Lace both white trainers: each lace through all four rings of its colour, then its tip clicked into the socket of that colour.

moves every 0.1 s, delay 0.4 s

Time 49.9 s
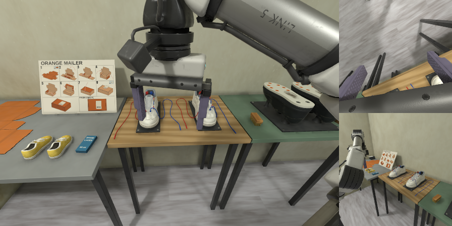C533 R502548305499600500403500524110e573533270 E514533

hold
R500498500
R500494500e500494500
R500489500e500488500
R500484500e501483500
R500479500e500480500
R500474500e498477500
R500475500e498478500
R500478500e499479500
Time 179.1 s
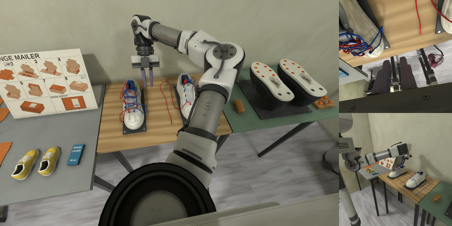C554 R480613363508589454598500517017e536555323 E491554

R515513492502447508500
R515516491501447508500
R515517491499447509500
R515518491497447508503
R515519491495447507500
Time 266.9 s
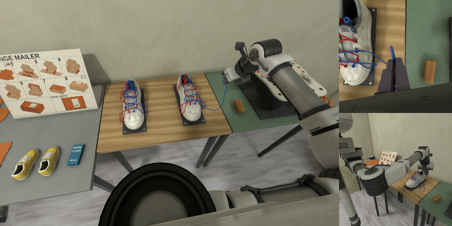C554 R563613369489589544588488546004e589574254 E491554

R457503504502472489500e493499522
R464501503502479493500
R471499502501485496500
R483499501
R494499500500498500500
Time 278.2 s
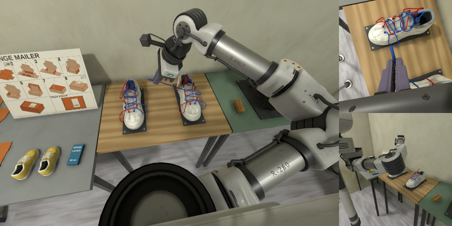C554 R488588347453586520496475597004e581563280 E491554

R507518510499527502500
R511529512497538502500
R514535515495545504500
R515538516492548506500
R516539516490550507500e488479515
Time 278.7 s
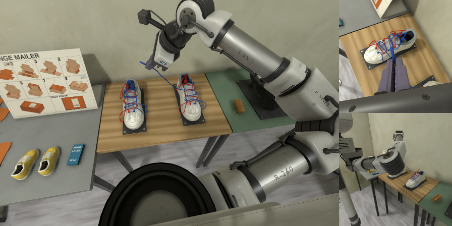C554 R484578350446577534518471594004e582562278 E491554

R515539516488550509500e488499530
R515539516487549512500e487508534
R515540516486548514500
R515539516486547517500
R518537516487546519500
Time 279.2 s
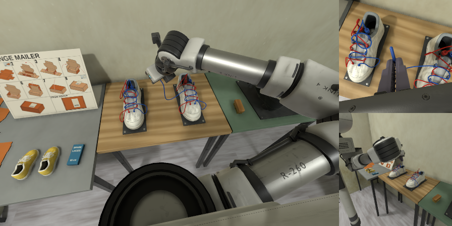C554 R491597358478581555585488552004e579548274 E491554

R522534517488546521500
R530525518491544521500
R538515519495541519500
R540506518498534515500
R538502516499527511500
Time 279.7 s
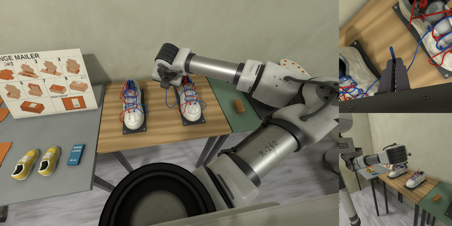C554 R500618367496591541593519468004e575555289 E491554

R533499514499520507500
R527498511499514504500
R516498506500508502500
R506499502
hold
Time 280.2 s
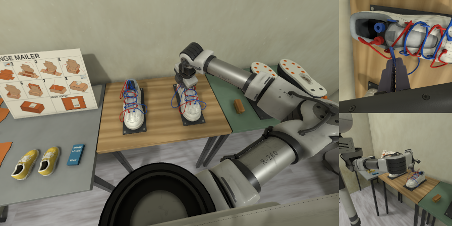C554 R519624377494593537546536419004e579566285 E491554

hold
hold
hold
hold
R499504502498498504500
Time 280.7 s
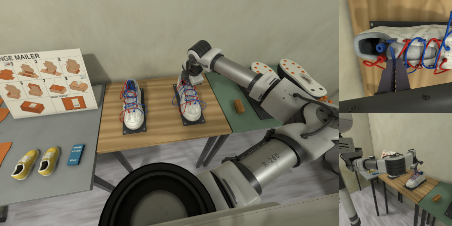C554 R525623379495593537537537415004e580567283 E491554

R498507503497497507500
R499509503496496508500
R500508503497497508500
R501505503498499505500
R503502503499501502500
R505501503500504499500
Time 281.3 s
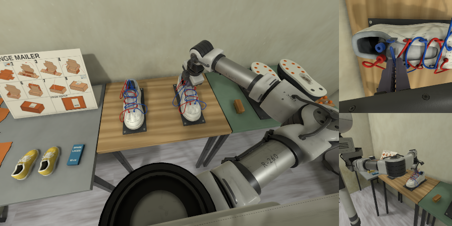C554 R524625380489593535537537415004e580569284 E491554

R509501504502506497500
R511500505503507495500
R510500505503507495500
R506500504502505495500
R504500502501503496510
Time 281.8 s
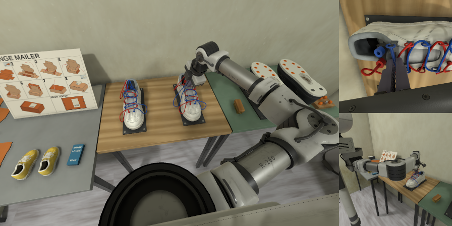C554 R526627381482593532535536414004e580573284 E491554

R502500501500501498506
R501500500
hold
hold
hold
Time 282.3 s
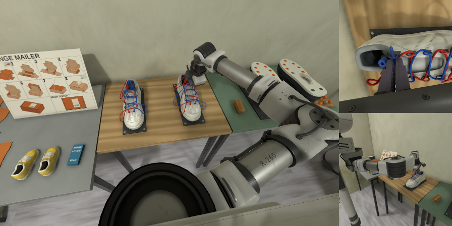C554 R530627383494593537529537412004e580570284 E491554

R500499500
R500494498
R500490495500500500503
R503491496
R505495499
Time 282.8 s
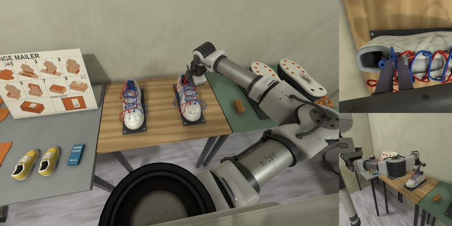C554 R530627383494593537529537412010e580570284 E491554

R504498501
hold
hold
hold
hold
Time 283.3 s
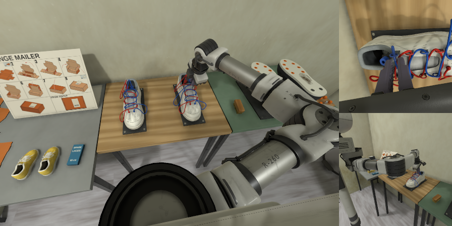C554 R531624382494593537529537412010e580568283 E491554

hold
hold
hold
hold
hold
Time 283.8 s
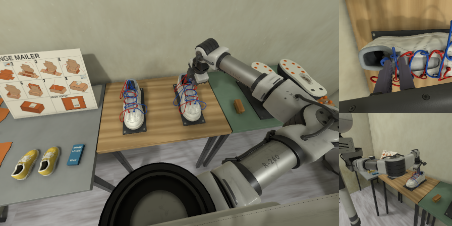C554 R531624382494593537529537412013e580568283 E491554

hold
hold
R510500503498501509500
R519502506495501518500
R517508507495499519500
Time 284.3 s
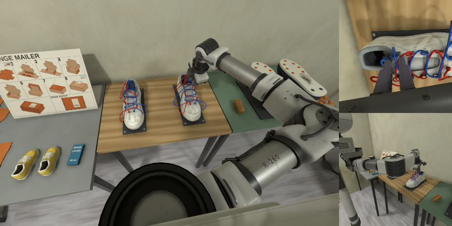C554 R531624382494593537529537412013e580568283 E491554

R506513507497496515500
R499513505498497508500
R497510503
R497505501
R499502501500500500487
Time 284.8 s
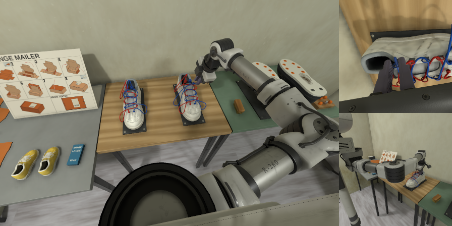C554 R537625384476592532522537410013e581576281 E491554

hold
R500500500
hold
hold
hold
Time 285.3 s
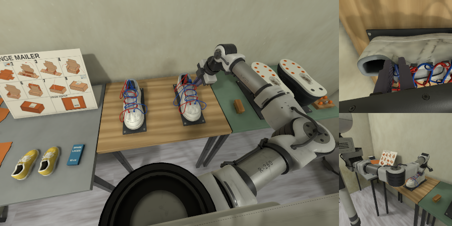C554 R536629386469590530522537410013e581580282 E491554

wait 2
R510497501501505492500
R521491501501510484500
R530479497500508483500
R536469494498502485500
R540458491496495489500
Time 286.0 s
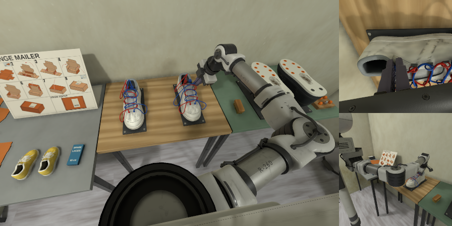C554 R536629386470590530521537410004e581580282 E491554

R541452488495490493500
R541449487494488496500
R540450488494487496500
R536454489494488496500
R532460490495490497500
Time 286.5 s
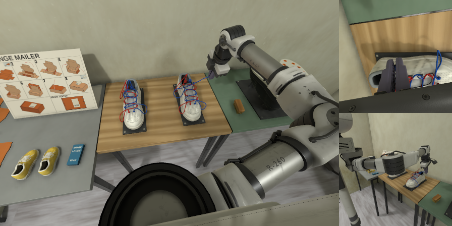C554 R554614383495596529527529408004e581564280 E491554

R522472493497493498500
R512486496498495499500
R503506498498491498500
R496524498498483496500
R490545498497472495500
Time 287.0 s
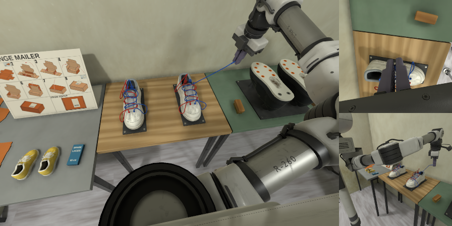C554 R574590377497598519547518414004e579552278 E491554

R487559497496464494500
R485568497495459494500
R484569496495456495500
R484569496495455496500
R485568497495456496500
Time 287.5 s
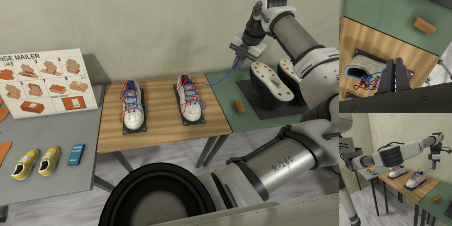C554 R573602376498599513574511433004e580555279 E491554

R484564501495460497500
R484557507496465498500
R485540517497478499500
R487524526499490500500
R489513528
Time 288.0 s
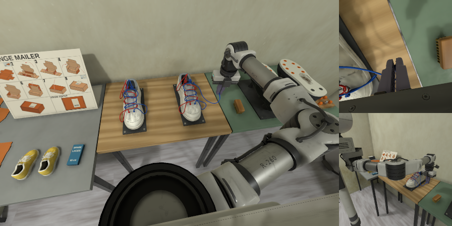C554 R564638374499600503600500507004e581572283 E491554

R491511523500500500514
R495506513
R499502505501500499500
hold
R500498500502500500500
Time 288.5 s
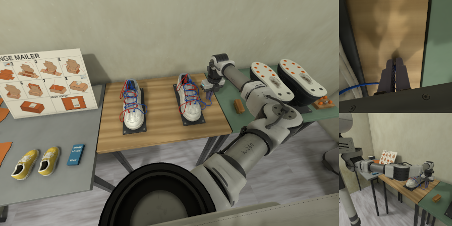C554 R557655385499600500594501534004e573582296 E491554

R500493498507500503500e512503484
R502489497514500506500e522506467
R503492495521500508500e528513452
R502497494525500509500e526523446
R502500494527500510500e521531442
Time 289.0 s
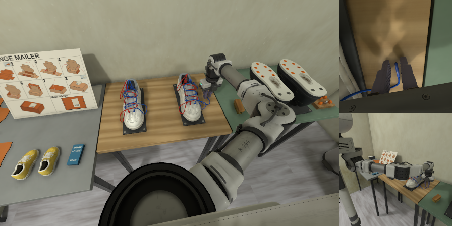C554 R556655387500600502594499534018e571583299 E491554

R502500495528499511500
R502500495526499510500
R501500495522500508500
R500500497513500505500
hold
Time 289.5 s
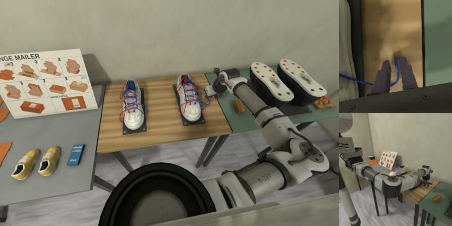C554 R557652384485589543594500534018e583592274 E491554

hold
hold
hold
hold
hold
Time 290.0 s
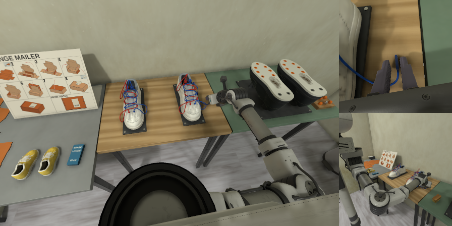C554 R557651383477573565594500534018e584606256 E491554

R501501500500500500497
R500507501500502500500
R499512502500504500500
R499510502
R500506501500502500485
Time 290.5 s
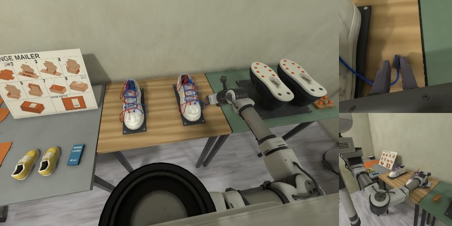C554 R557652383477573564594500534018e584606256 E491554

R500506501499501499500
hold
hold
hold
hold
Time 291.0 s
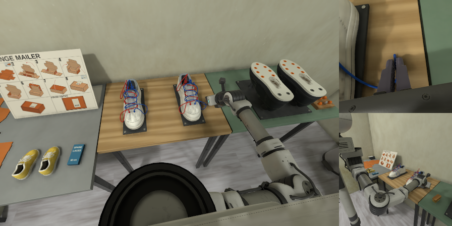C553 R557654384479572566595501530004e584607256 E491554

R502491501489510498500
R501475502479521496500
R497459503473530496500
R493454501469537499500
R488457501469543504500
R483463501471547509500
